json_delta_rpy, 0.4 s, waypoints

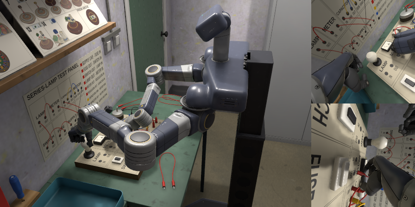R 535 65 61, 53 -52 -67, 70 71 0, 0, tips 15 36 106, 18 56 109, 7 45 63, -11 43 56, -22 42 51. L 553 265 160, 0 0 -100, -90 43 0, 10, tips 18 -29 106, 18 -65 108, 6 -43 74, -10 -41 66, -22 -39 59. Base. Camera -44 1039 874, 28 -82 -50, -95 -30 -5

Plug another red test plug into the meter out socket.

{"right": {"position": {"x": -9.3, "y": 2.0, "z": -1.3}, "rotation": {"roll": 1.5, "pitch": 1.8, "yaw": 5.8}, "thumb": {"thumb_x": 3.2, "thumb_y": 8.0, "thumb_z": -4.0}, "index": {"index_x": 2.0, "index_y": -9.0, "index_z": -5.0}, "middle": {"middle_x": 0.0, "middle_y": 0.0, "middle_z": 0.6}, "ring": {"ring_x": -0.2, "ring_y": 0.2, "ring_z": -0.4}, "little": {"little_x": 0.4, "little_y": 0.0, "little_z": 0.2}}, "left": {"position": {"x": 0.2, "y": -0.3, "z": 0.0}, "thumb": {"thumb_x": -0.3, "thumb_y": 0.2, "thumb_z": 0.2}, "index": {"index_x": -0.1, "index_y": 0.2, "index_z": 0.0}, "ring": {"ring_x": -0.1, "ring_y": 0.2, "ring_z": -0.5}, "little": {"little_x": 0.2, "little_y": 0.0, "little_z": 0.1}}, "base": {"forward": 0.0, "left": 0.1, "turn_left": 0.0}}
